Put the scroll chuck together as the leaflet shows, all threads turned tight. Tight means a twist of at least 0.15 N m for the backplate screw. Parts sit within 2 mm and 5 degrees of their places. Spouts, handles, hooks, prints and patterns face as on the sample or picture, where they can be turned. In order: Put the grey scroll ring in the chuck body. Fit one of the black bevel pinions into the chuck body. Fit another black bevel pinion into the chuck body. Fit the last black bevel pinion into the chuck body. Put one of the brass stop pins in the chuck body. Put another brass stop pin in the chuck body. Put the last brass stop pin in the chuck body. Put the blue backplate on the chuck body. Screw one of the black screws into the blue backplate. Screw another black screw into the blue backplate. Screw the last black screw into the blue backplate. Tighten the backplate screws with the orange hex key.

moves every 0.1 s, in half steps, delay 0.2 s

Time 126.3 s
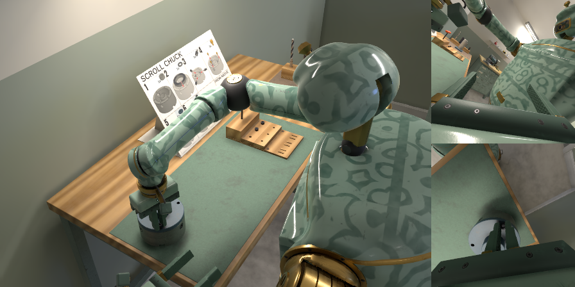C538 R460702426500600499421500439011e511635476 L490677380572478565551452428110e488681283

R500500500500384500500
R500498498500384500500
R500498498500384500500e504532496
R500500500500384500500
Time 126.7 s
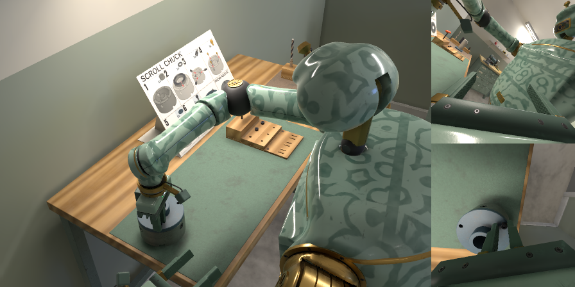C538 R460702427500600500482500402020e512639476 L490677381572478565551452428110e488681284

R500500500500386500500
R502498500500386500500
R500498498500386500500
R500500500500386500500
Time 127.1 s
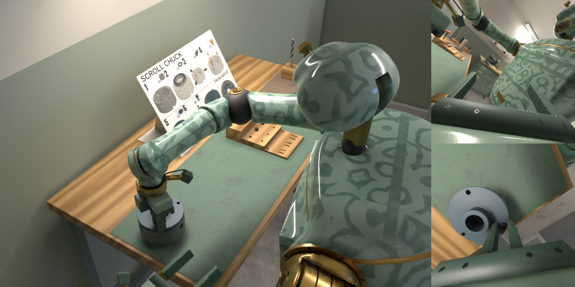C538 R460702427500600500562500421020e513645476 L490677381572478565551452428110e488681284

R500500500500386500500
R502500500500386500500e505528493
R502498498500386500500
R502500498500386500500
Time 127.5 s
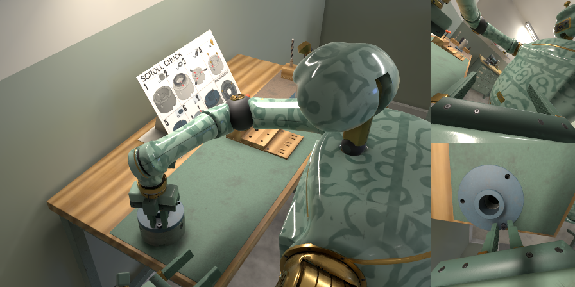C538 R460702427500600500600500493020e514650475 L490677381572478565551452428110e488681284

R500498500500386500500
R500498500500384500500
R500500500500384500500e505528489
R500500498500386500500
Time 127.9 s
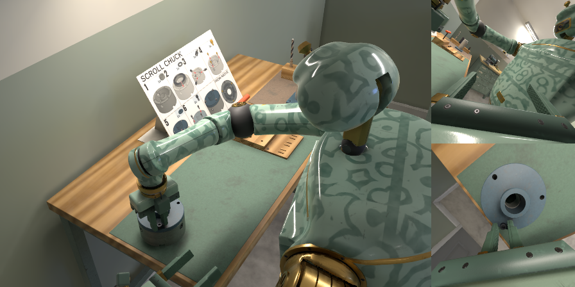C538 R460702427500600500572500569020e515655473 L490677381572478565551452428110e488681284

R502500498500386500500
R502498500500386500500
R502500500500386500500e505524486
R500500500500386500500
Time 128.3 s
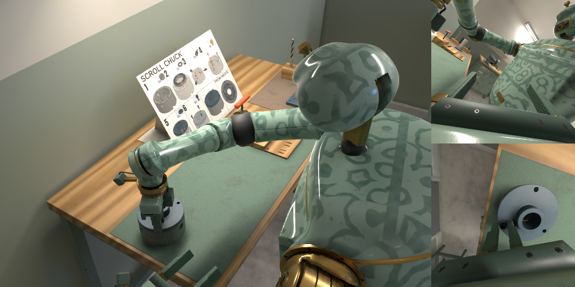C538 R460702427500600500497500600020e515660471 L490677381572478565551452428110e488681284

R500500500500386500500
R500498500500386498500e504524484
R500498500500394500500
R500500498500432500500
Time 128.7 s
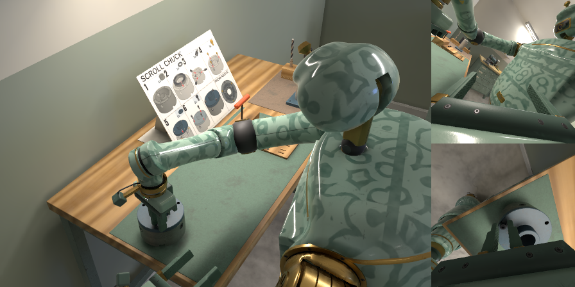C538 R460702427500600500424500565020e517664469 L490677381572478565551452428110e488681284

R502500500500474500500
hold
R500498500500500500500
R500498500
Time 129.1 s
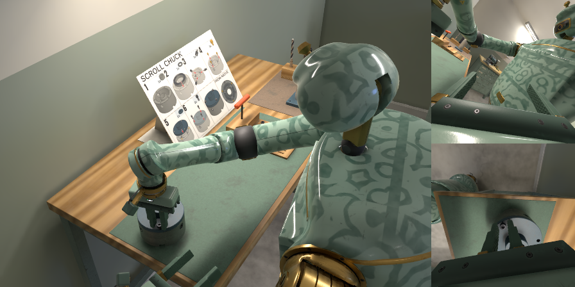C538 R460702427500600500404500530020e517667466 L490677381572478565551452428110e488681283

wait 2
R502500500500508500480
R502500500500546500500
R502500500500588500500
R502500502500610500500
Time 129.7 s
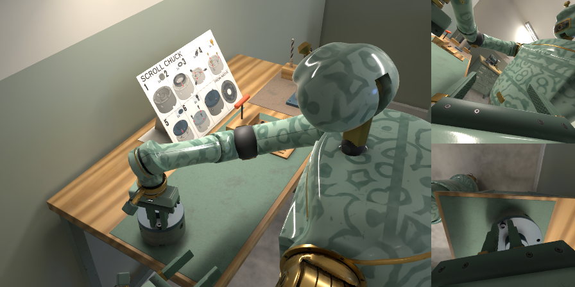C538 R460702427500600500405500532020e517667466 L490677381572478565551452428110e488681283

R502500502500616500500e497480514
R502500502502616500500
R502500502502614500500
R502500502500614500500
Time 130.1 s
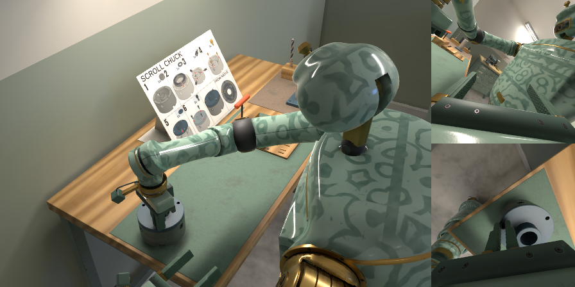C538 R460702427500600499449501586011e516663470 L490677380572478565551452428110e488681283

R502500502500614500500e497482510
R502500502502614500500
R502500500502614500500
R502500500500616500500
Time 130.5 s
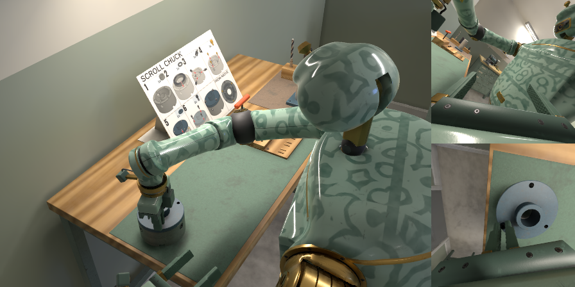C538 R460702427500600499530501595011e515658472 L490677380572478565551452428110e488681284

R502502502500614500500
R502502502500614500500
R502502502502616500500
R502502502502616500500e496482504
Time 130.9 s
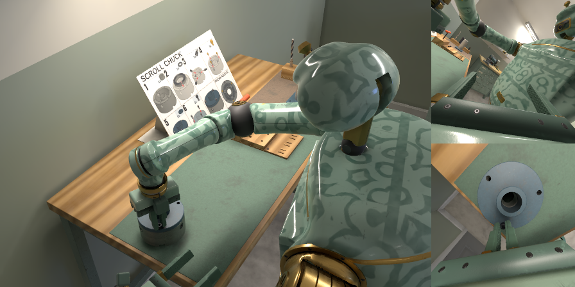C538 R460702427500600500591501542011e514653474 L490677380572478565551452428110e488681284

R502502502500614500500
R502502502500614500500
R502502502500614500500
R502502502500616500500
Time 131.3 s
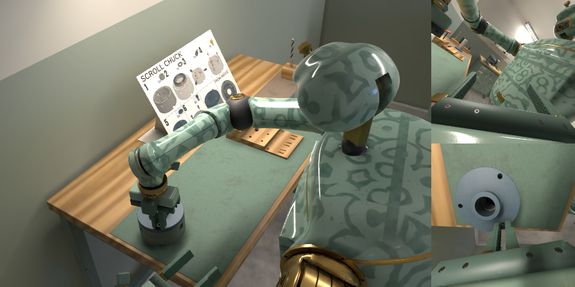C538 R460702427500600500592500461011e514649475 L490677380572478565551452428110e488681284

R502502502500616500500
R502502502502614500500
R502502502502614500500
R502502502500614500500
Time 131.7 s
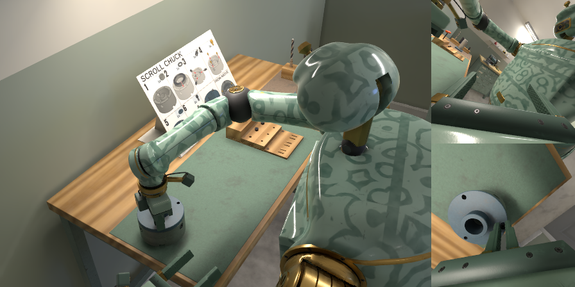C538 R460702427500600500532500405011e513643476 L490677380572478565551452428110e488681284

R502502504500616500500
R500502504502616500500e498482500
R498502504502608500500
R501502506502568500500
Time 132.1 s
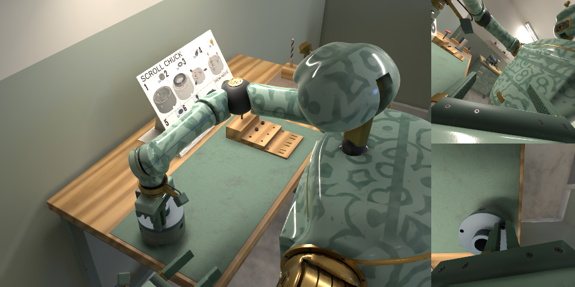C538 R460702426500600499452499412013e512638476 L490677380572478565551452428110e488681284

R503502506500528500500
R502502504
R502502504502498500500
hold
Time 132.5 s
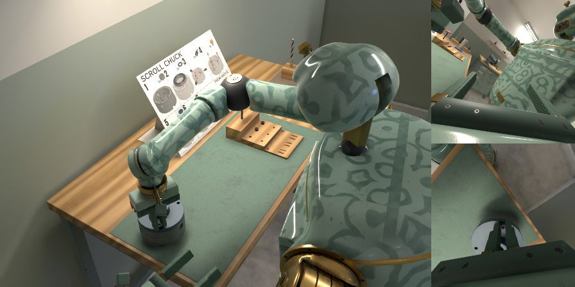C538 R460702426500600499415500448011e511635476 L490677380572478565551452428110e488681283

hold
R502502504502498500511
hold
hold
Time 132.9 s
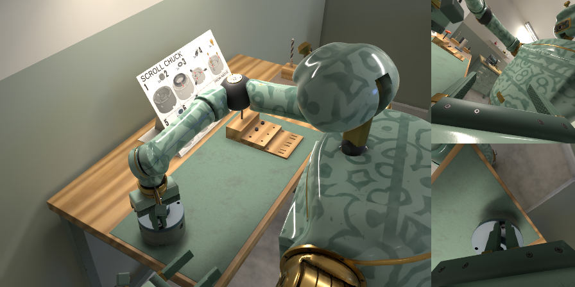C538 R460702426500600499415500448011e511635476 L490677380572478565551452428110e488681284

hold
R500486500
R500462500
R509452511500490500500
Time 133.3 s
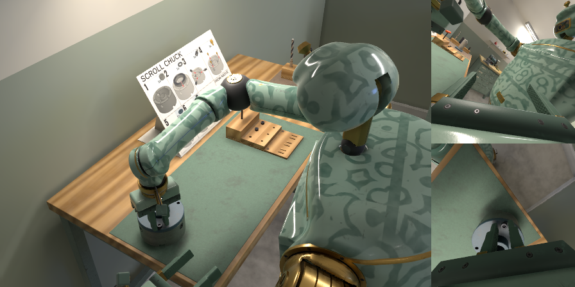C538 R460703427500600500415500448022e511635476 L490677381572478565550452428110e488681284

R523462530500472498503
R539480557500450498500
R556496581500430500500
R567506594498418500500
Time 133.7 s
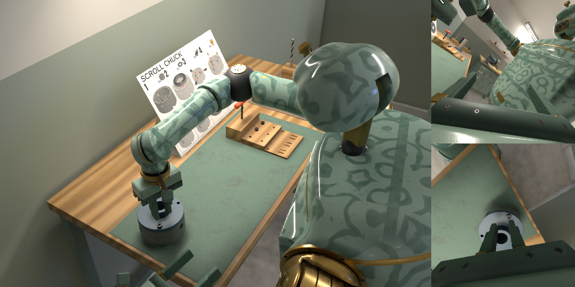C538 R463694431500600500423500437025e513631480 L490677380572478565551452428110e488681284

R569510596498414498500
R567512596500414498500
R567512596502414498500
R567510596502414498500
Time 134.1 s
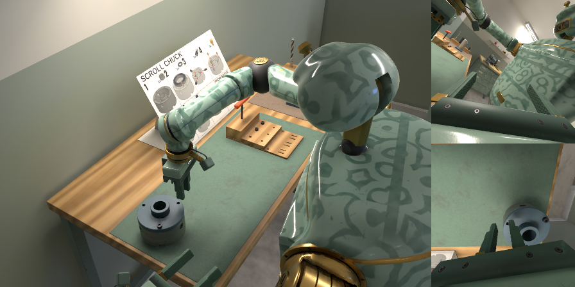C538 R476696451500600499471499404025e529634496 L490677381572478566551452428110e488681283

R567510596500414498500
R569512598500414498500
R567512596500414500500
R567510596500414500500
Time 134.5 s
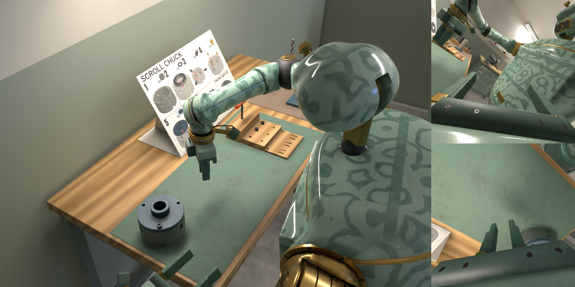C538 R490698471500600500532500405025e549639508 L490677381572478566551452428110e488681283

R567510596500414500500
R567510596500414498500
R567510596500414500500
R565510596500414500500
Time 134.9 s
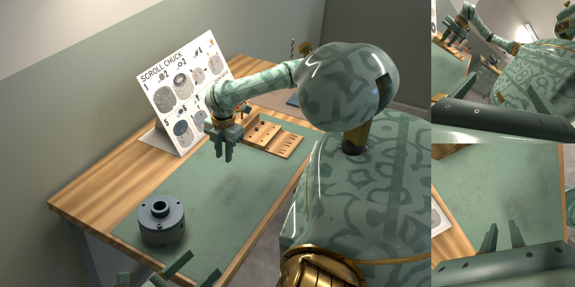C538 R504700492500600500582500442025e571640513 L490677381572478565551452428110e488681283

R565510596502414500500
R567508596500412500500
R567508598500412500500
R567510596500414500500
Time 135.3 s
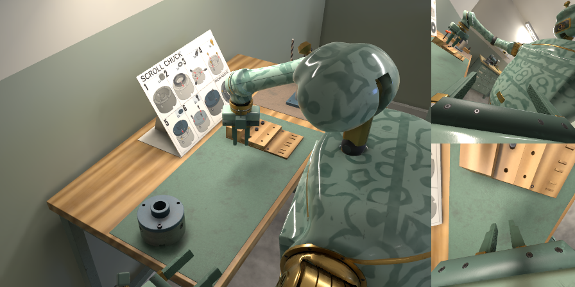C538 R517702513500600500600500501025e587637513 L490677381572478566551452428110e488681283

R565510596500414500500
R560514587500422500500
R549522570502436502500
R532526545502456502500
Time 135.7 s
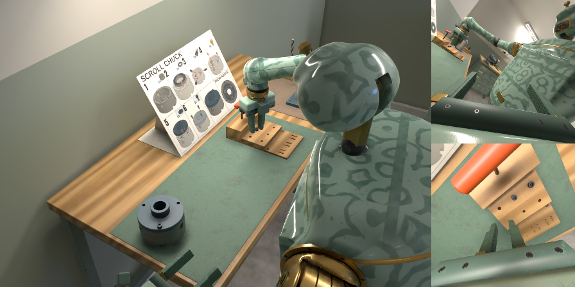C538 R531705533500600499581500559025e597634511 L490677381572478566551452428110e488681283

R516524519
R502516504500494500500
R500508498
R500502498
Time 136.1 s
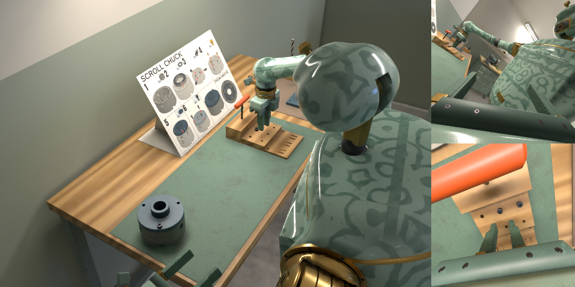C538 R537710541499600500563500577025e599633511 L490677381572478565551452428110e488681283

hold
hold
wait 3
R492504505
R487510511
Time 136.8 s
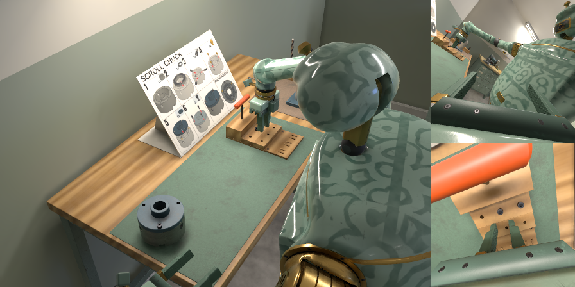C538 R537710541499600500563500578025e599634511 L490677381572478565551452428110e488681284

R483514514
R483512514
R483512512502500498500
R485510511
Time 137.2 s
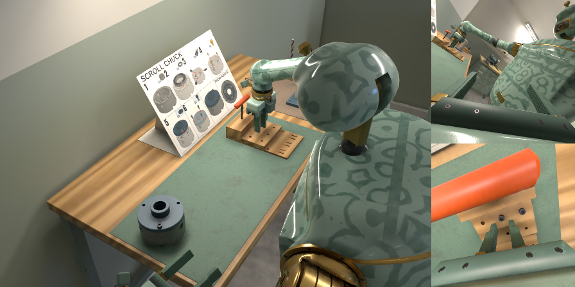C538 R534713543500600499563501578025e596636512 L490677381572478565551452428110e488681284

R491506507
hold
hold
R502500500500500502475
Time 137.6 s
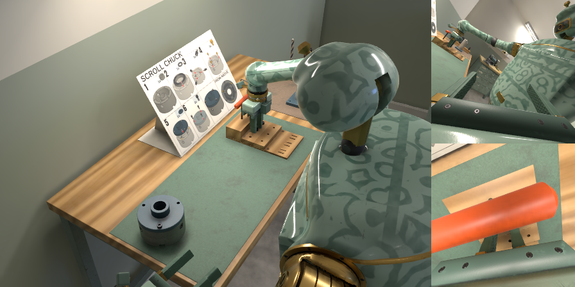C538 R531714545501600500563500578025e592638512 L490677381572478565551452428110e488681284

hold
hold
hold
hold
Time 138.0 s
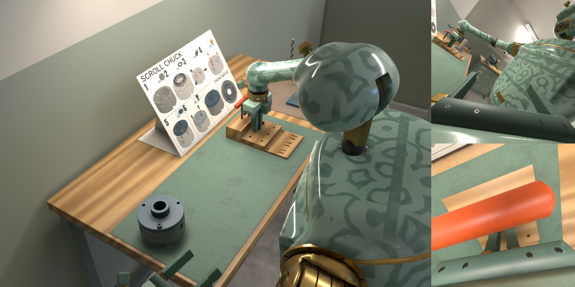C538 R531715545500600500563500578012e592638512 L490677381572478565551452428110e488681284

hold
R500482500
R500466500
R500450500
R498440496
R488430483
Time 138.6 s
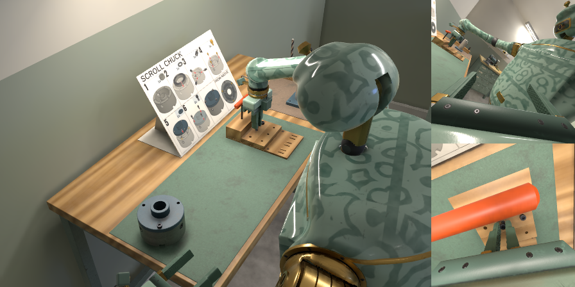C538 R531710545500600500563500578012e593637512 L490677381572478565551452428110e488681284

R476428462
R462452437500498498500
R448478418500492498500
R441494407498476500500
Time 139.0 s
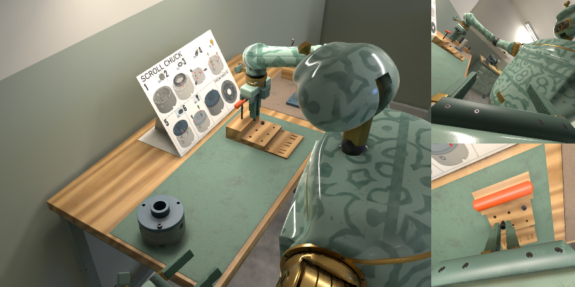C538 R528696540499600501563500578012e595634512 L490677381572478565551452428110e488681284

R439496403498462500500
R441496403498454500500e454510506
R441494405500450500500
R443494409500448500500
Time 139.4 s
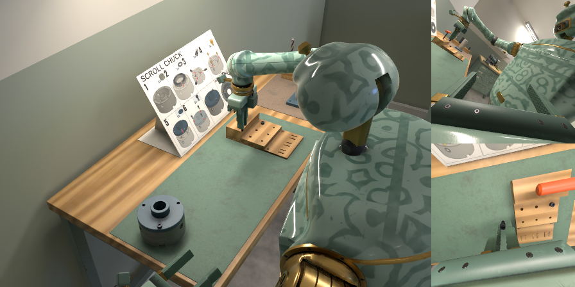C538 R516694520500600501546500589012e589636513 L490677381572478565551452428110e488681284

R443494411498448500500
R443494409498448500500
R443494409498450500500
R443496409500450500500
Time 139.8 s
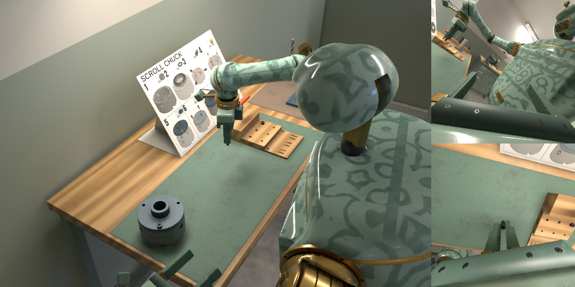C538 R504693501500600501510499599012e577639513 L490677381572478565551452428110e488681283

R443496409500450500500
R441494409500448500500
R443494409498448500500
R443494409498448500500
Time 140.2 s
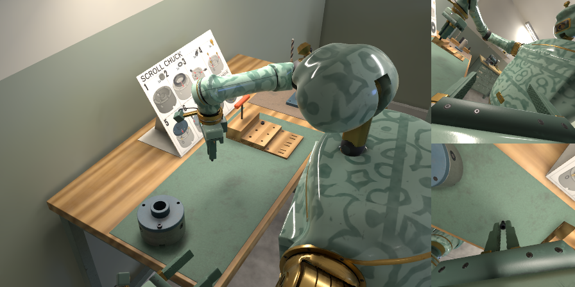C538 R492692482500600501473499596012e560643511 L490677381572478565551452428110e488681283

R443494411498450502500
R443496409500450502500
R445498411500450502500
R453508424500456500500
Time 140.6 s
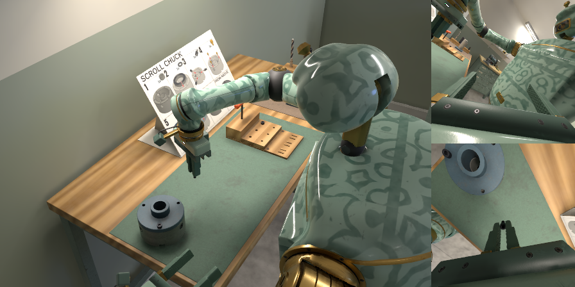C538 R480691463500600500440500580012e542646503 L490677381572478565551452428110e488681283

R465520443500468500500
R481524468498482502500
R495520488498494502500
R500510500
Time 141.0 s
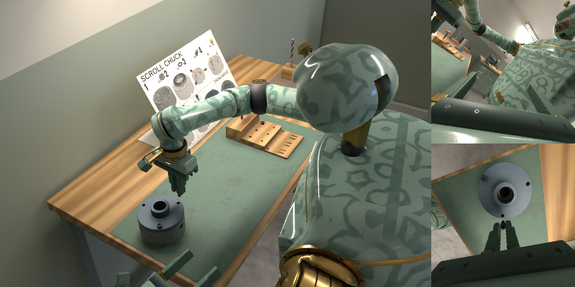C538 R471694448501600501420500559012e528649492 L490677380572478565551452428110e488681283

R502504502
hold
hold
hold
hold
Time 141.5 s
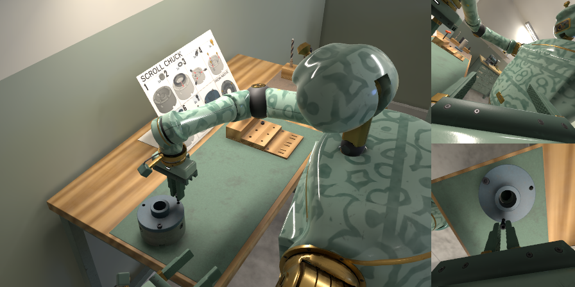C538 R470696447500600500419500559012e527651491 L490677381572478565551452428110e488681283

hold
R500506500
R498512500
R498514500
R500514500
R502516500
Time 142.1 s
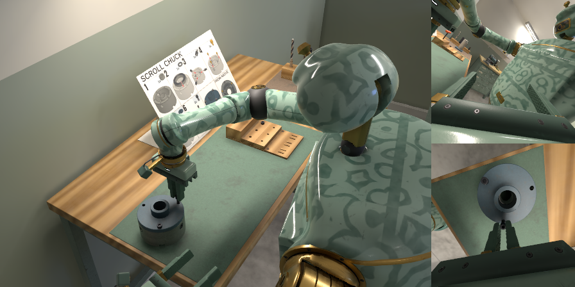C538 R470698447500600500419500559012e527652491 L490677381572478565551452428110e488681283

R502516500500508500500
R500510500500544500500
R502504500500586500500
R502500500500608500500
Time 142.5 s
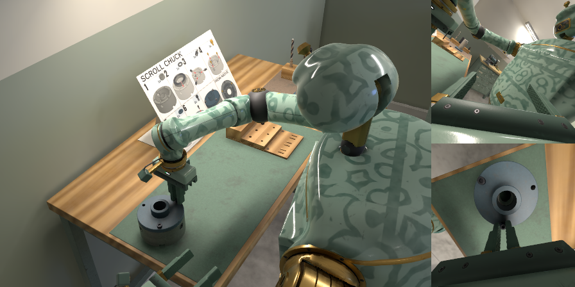C538 R470701448500600500422500563012e528654490 L490677381572478565551452428110e488681283

R502500500500612500500
R502500500502612500500
R502500500502612500500
R502500500500610500500
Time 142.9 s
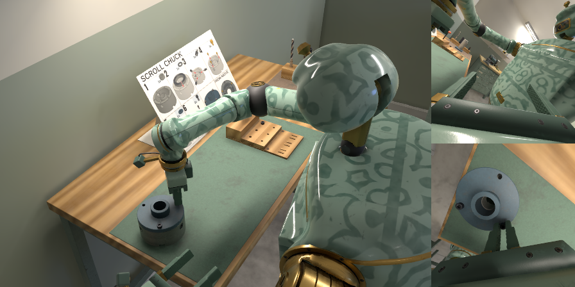C538 R470701448500600500488500599012e527650492 L490677381572478565551452428110e488681283

R502500500500612500500
R502502500500612500500
R502502500500612500500
R502500500500612500500
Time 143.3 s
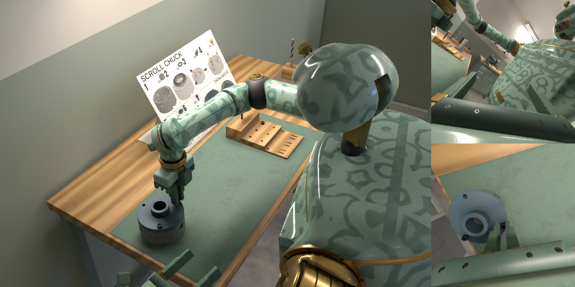C538 R470701448500600500564500577012e527645493 L490677381572478565551452428110e488681283

R502500500500612500500
R502500500500612500500
R502500500500612500500
R502500500500610498500
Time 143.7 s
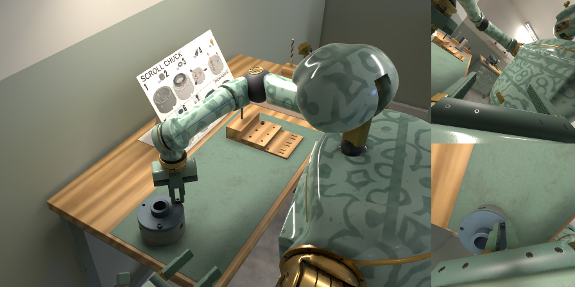C538 R470701448499600500600501506012e526640493 L490677381572478565551452428110e488681283

R502500500500610498500
R502500500500612500500
R502500500500614500500e498484498
R502502500500612500500
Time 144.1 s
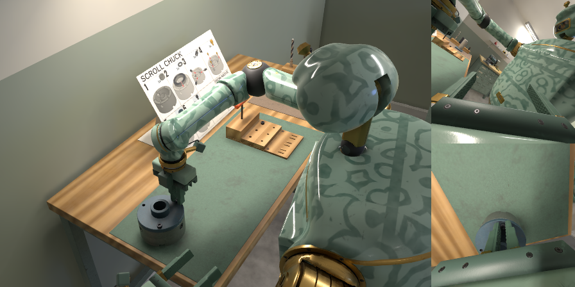C538 R470702447500600499573500432012e525635493 L490677381572478565551452428110e488681283

R502502500500610500500
R502500502500612500500
R502500502500612500500
R502500502502612500500
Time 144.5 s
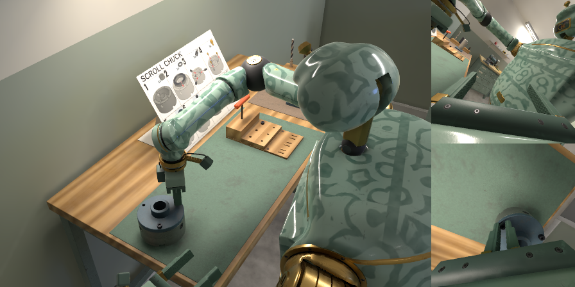C538 R470702447499600499501499400012e525631493 L490677380572478565551452428110e488681284

R502500502502612500500
R502500502500612500500
R502500502500596500500
R502500502500520500500
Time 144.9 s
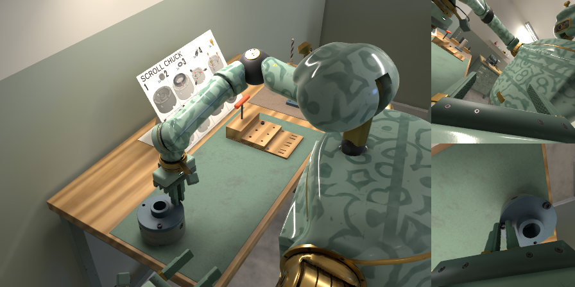C538 R470702447499600500427499431012e524626492 L490677380572478565551452428110e488681283

R502500502500436498510
R502500502500394498508
R500500500500384500500
R500500498500384500500
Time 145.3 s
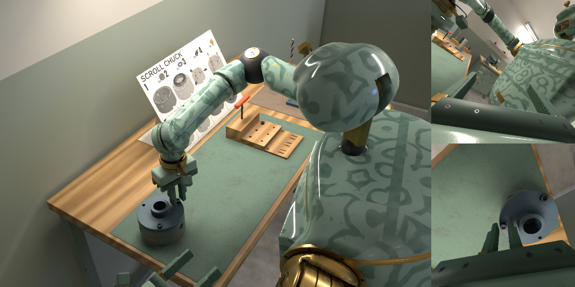C538 R470702447500600499429500430022e523625492 L490677381572478565551452428110e488681284

R500498498500384500500
R500498500500386500500
R502498500500386500500
R502500500500386500500
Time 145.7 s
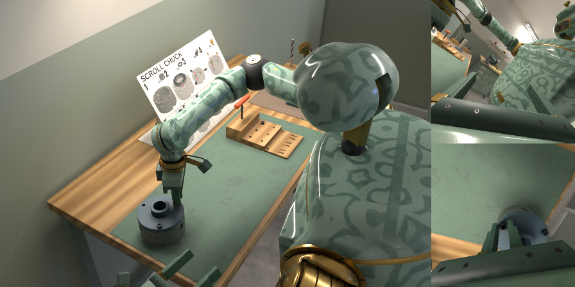C538 R470702447500600500505500400020e524630493 L490677381572478565551452428110e488681284

R500500500500384500500
R500500500500386500500
R500498500500386500500
R500498500500384500500
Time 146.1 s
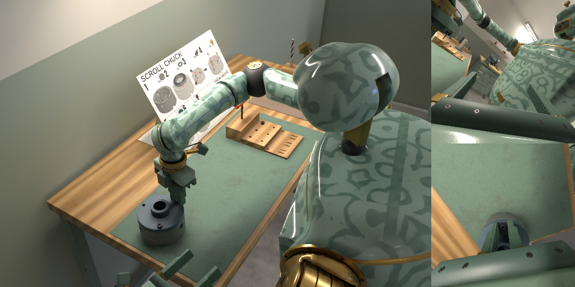C538 R470702447500600500577500437020e525636493 L490677381572478565551452428110e488681284

R502500500500386500500
R502500500500386500500
R500498498500386500500
R500498498500384500500
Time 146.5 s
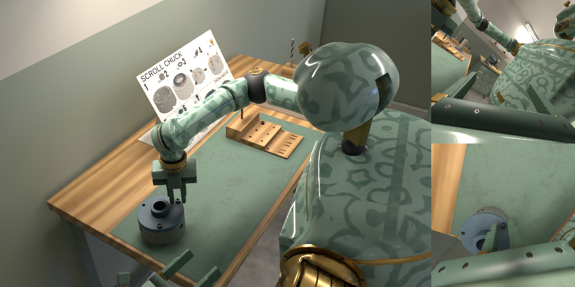C538 R470702448500600500599500515020e526641493 L490677381572478565551452428110e488681284

R500500500500384500500
R502500500500386500500
R502498500500386500500
R500498498500386500500
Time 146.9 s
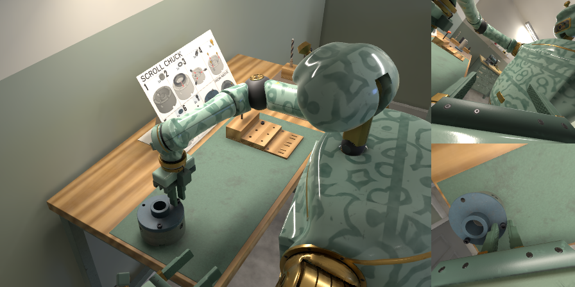C538 R470702448500600500555500584020e527645493 L490677381572478565551452428110e488681284

R500500498500384500500
R500500500500384500500
R500498500500386500500
R502498500500386500500
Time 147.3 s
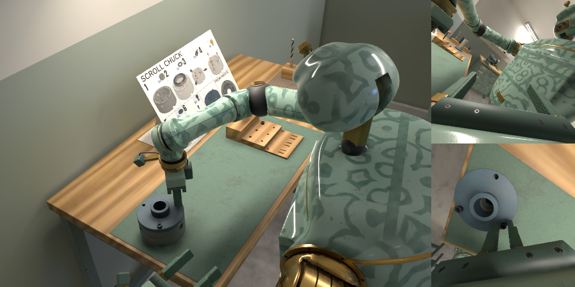C538 R470702447500600500475500597020e527650492 L490677381572478565551452428110e488681284

R500498500500394500500e503528490
R500500500500430500500
hold
R502500500500496500500
